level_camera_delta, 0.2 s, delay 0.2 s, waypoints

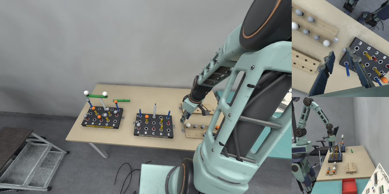R 242 596 364, -1 100 0, -76 -1 -65, 38. Base. Camera 758, 0 74 67, 100 0 0

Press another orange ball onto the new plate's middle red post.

R596524481500500500500 B500500499
